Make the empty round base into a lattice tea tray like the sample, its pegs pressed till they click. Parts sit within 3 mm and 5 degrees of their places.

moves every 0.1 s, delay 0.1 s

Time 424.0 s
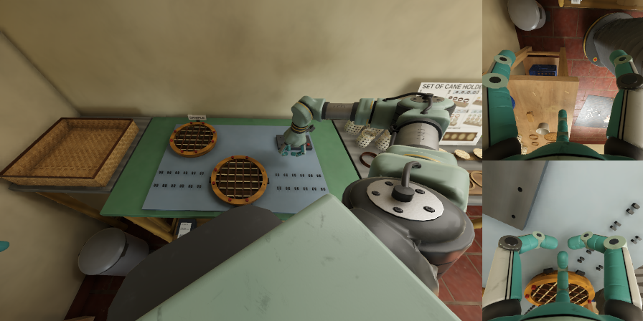C553 R556645372500600499497499400018t500483633i515509633m485509633e605561327 L369582252500600500586500551142t500582647i571459647m429459647e361540184 E470553

R548508552
R537516540
R526522527501500499500
R514521513
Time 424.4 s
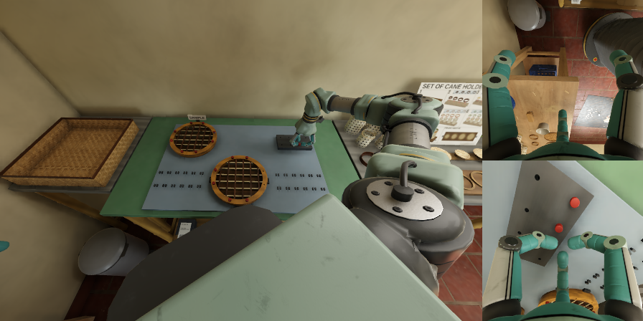C553 R571648389499600499498499400018t500483633i515509633m485509633e602563329 L369582252500600500586500551142t500582647i571459647m429459647e361540184 E470553

R506516505e491506506
hold
R500503499
hold
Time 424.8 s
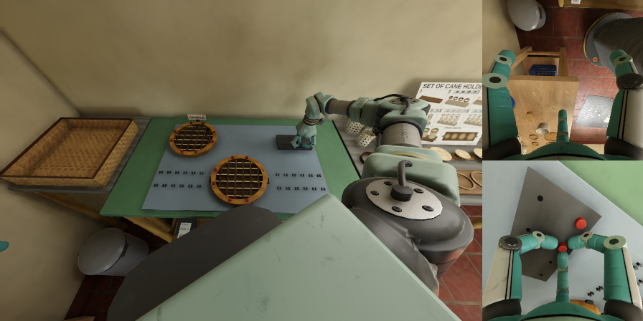C553 R574653391500600500498500400018t500483633i515509633m485509633e599565331 L369582252500600500586500551142t500582647i571459647m429459647e361540183 E470553

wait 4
R500498498m499500500
R499498498
hold
hold
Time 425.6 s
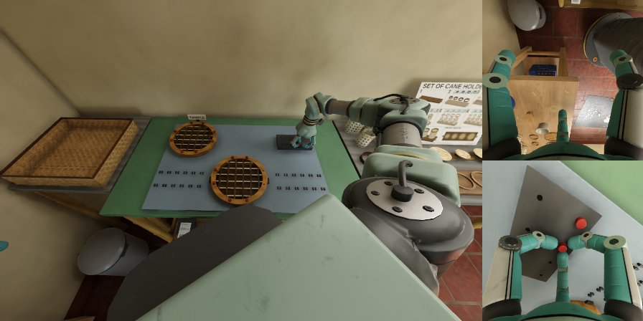C553 R574654391500600500498500400018t500483633i515509633m485509633e599565332 L369582252500600500586500551142t500582647i571459647m429459647e361540184 E470553

hold
Rt500505500i496497500m504497500
hold
Rt500505500i496497500m505498500
R500498499t500505500i495497500m505498500
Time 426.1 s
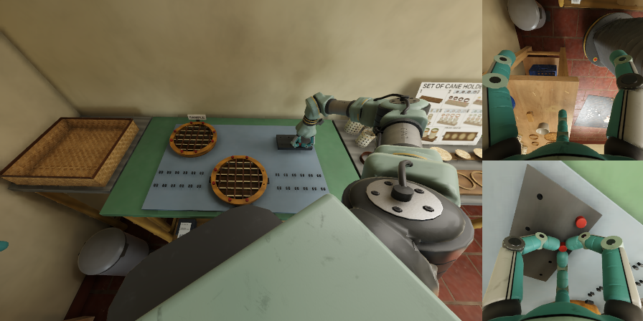C553 R573653391500600500498500400011t500487633i512507633m487507633e599565332 L369582252500600500586500551142t500582647i571459647m429459647e361540184 E470553

R500494499t500502498i496498497m504498497
R499488498t500508493i488494490m511493490
R495478495t500513489i482490483m518489483
R488470489t500514489i481489482m519489482
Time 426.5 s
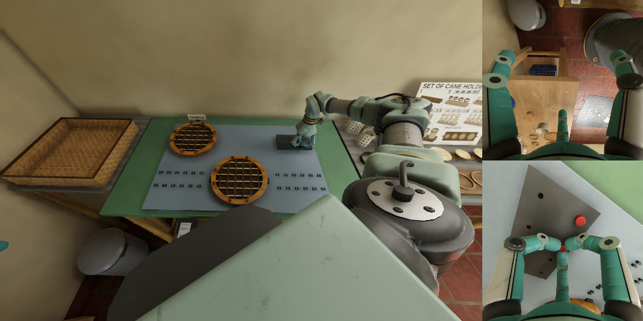C553 R573652391500600500498500400008t500489632i510506632m489506632e599565331 L369582252500600500586500551142t500582647i571459647m429459647e361540184 E470553

R473471476m519489483
R459478464
R447488454
R441494450
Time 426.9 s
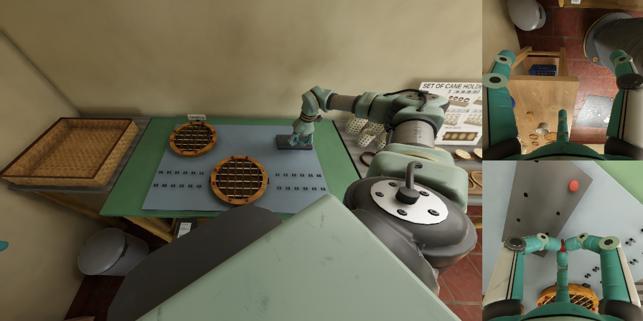C553 R564643383500600500498500400007t500489632i510506632m489506632e603561329 L369582252500600500586500551142t500582647i571459647m429459647e361540184 E470553

R438497447
R438499447
R438499446
R440499447e473509519
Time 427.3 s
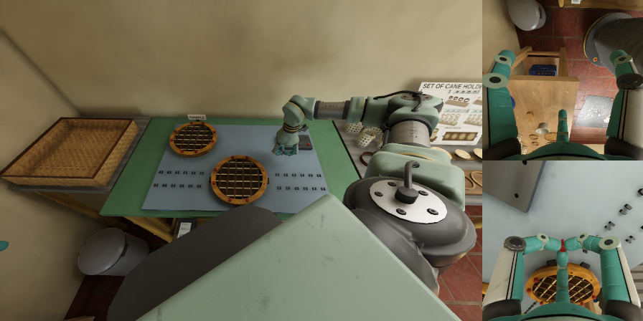C553 R543643366500600501498501400007t500489632i510506632m489506632e601562330 L369582252500600500586500551142t500582647i571459647m429459647e361540184 E470553

R446501453e471511519
R455503461
R470507474
R484508485
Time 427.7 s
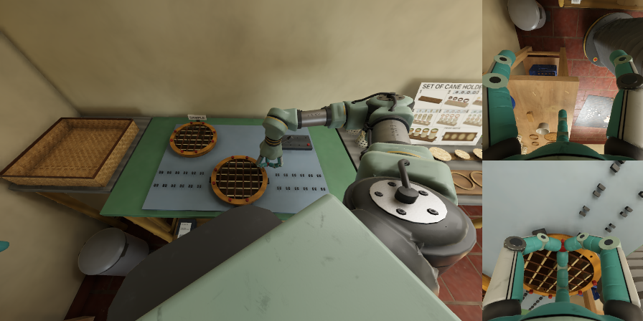C553 R526644351500600501498501400007t500489632i510506632m489506632e593566336 L369582252500600500586500551142t500582647i571459647m429459647e361540184 E470553

R494506493
hold
hold
hold
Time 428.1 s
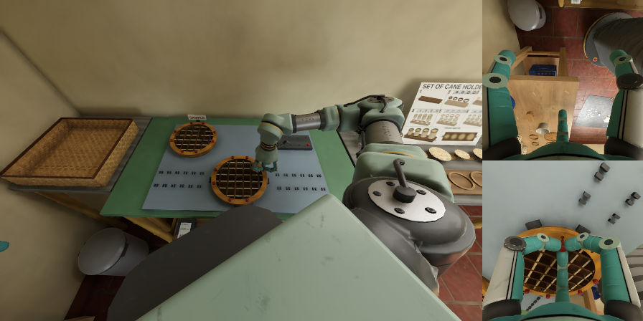C553 R523646348500600500497500400007t500489632i510506632m489506632e590568338 L369582252500600500586500551142t500582647i571459647m429459647e361540184 E470553

hold
hold
hold
R502499500
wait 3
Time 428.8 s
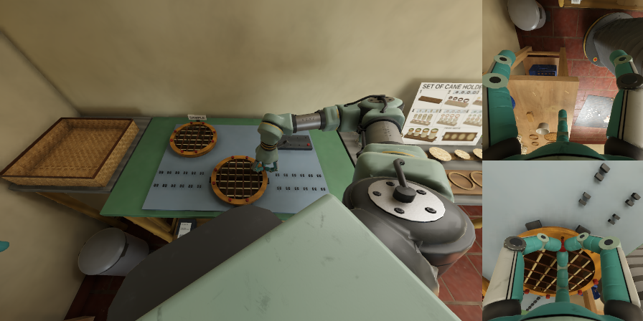C553 R523646349500600500498500400007t500489632i510506632m489506632e590568337 L369582252500600500586500551142t500582647i571459647m429459647e361540184 E470553

hold
R501501500
R501502500
R501504500
R501505499
R501506499
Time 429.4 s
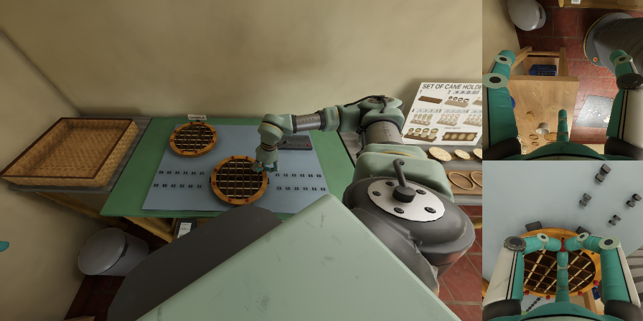C553 R523647349500600500498500400007t500489632i510506632m489506632e590569337 L369582252500600500586500551142t500582647i571459647m429459647e361540184 E470553

R501506499
R501506499
R502507500
R502508500
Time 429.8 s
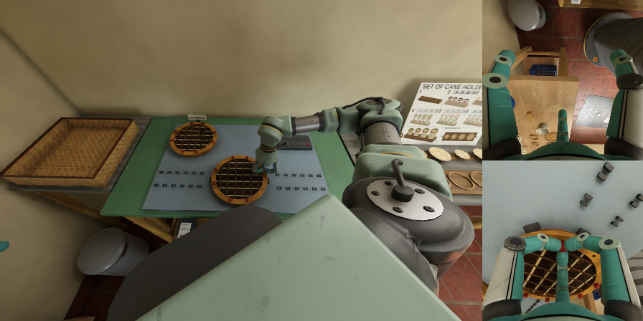C553 R523649349500600500498500400007t500489632i510506632m489506632e590570337 L369582252500600500586500551142t500582647i571459647m429459647e361540184 E470553

R502508500
R502508500
R502509500
hold
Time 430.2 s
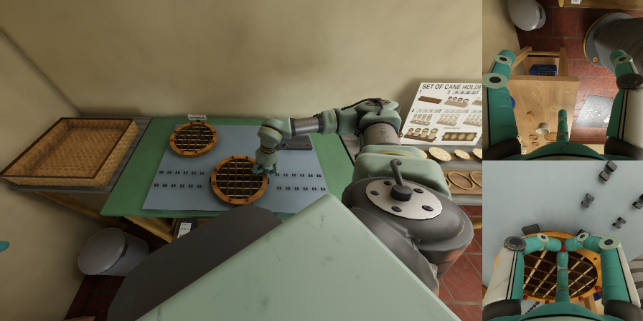C553 R523650349500600500498500400007t500489632i510506632m489506632e590570338 L369582252500600500586500551142t500582647i571459647m429459647e361540184 E470553

hold
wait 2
R502503499t500510493i485492488m514491489
R502501499t500504498i494497497m505497497
R502500499t500499500i501500500m499500500
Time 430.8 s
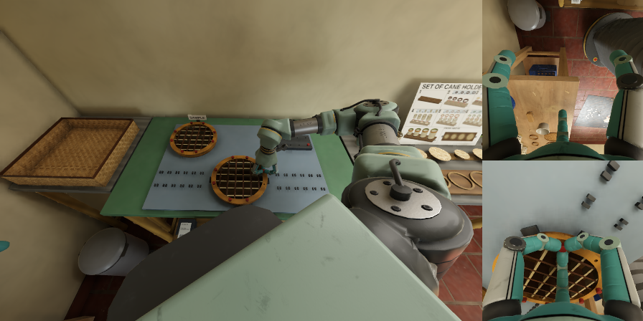C553 R523652349500600500498500400008t500489632i510506632m489506632e589571338 L369582252500600500586500551142t500582647i571459647m429459647e361540184 E470553

R502499500t500498500i502501500m498501500
R502494500t500496500i503502500m497502500
R504489501t500496500i503502500
R510482506m498501500
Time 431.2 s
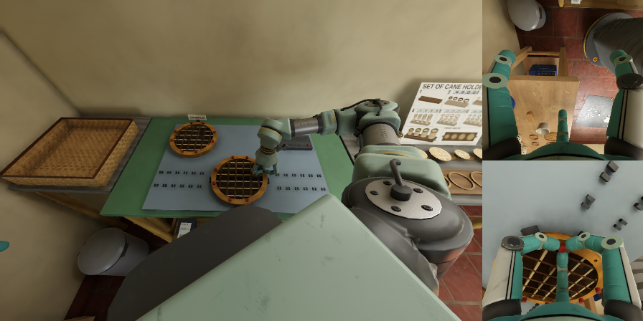C553 R523651349500600500498500400013t500486632i512507632m486507632e589571337 L369582252500600500586500551142t500582647i571459647m429459647e361540184 E470553

R520478512t500499500
R536482523t500499500
R551489534t500499501i501501501
R561495541
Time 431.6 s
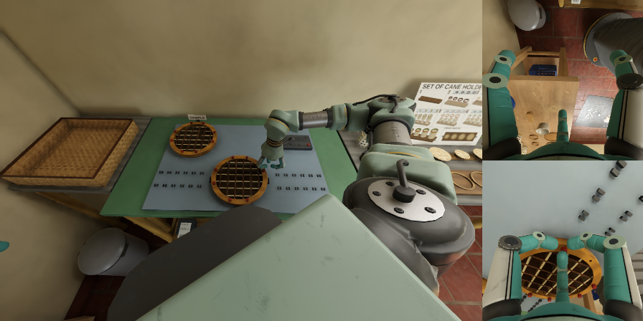C553 R531645354500600500498500400017t500484632i514508632m485508632e594567335 L369582252500600500586500551142t500582647i571459647m429459647e361540184 E470553

R566498544
R568499544
R568499545
R568498545
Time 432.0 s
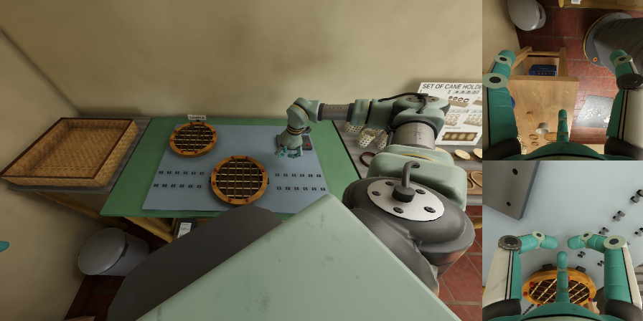C553 R552645369500600500498500400018t500483633i515509632m485508632e604562328 L369582252500600500586500551142t500582647i571459647m429459647e361540184 E470553

R567499545
R565503543
R559508538
R545516529
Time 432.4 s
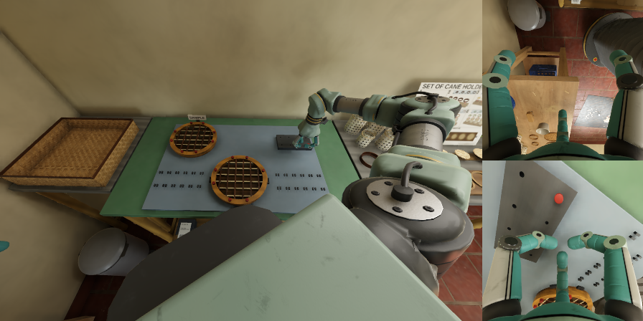C553 R574645384500600499497499400018t500483633i515509632m485508632e606561326 L369582252500600500586500551142t500582647i571459647m429459647e361540184 E470553

R530522519e486510512
R516521510
R507515504
R502507500
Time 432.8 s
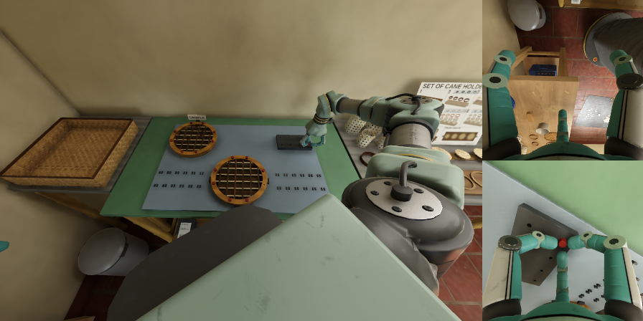C553 R585652391500600500498500400018t500483633i515509632m485508632e603563329 L369582252500600500586500551142t500582647i571459647m429459647e361540184 E470553

hold
hold
hold
hold
hold
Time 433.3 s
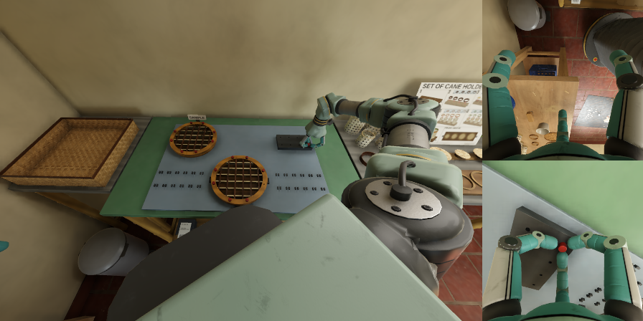C553 R585654391500600500498500400018t500483633i515509632m485508632e602564329 L369582252500600500586500551142t500582647i571459647m429459647e361540184 E470553

hold
R499498499
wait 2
Rt500505500i496497500m504498500
hold
Rt500505500i496497500
R500498498t500504500i495498500m504498500
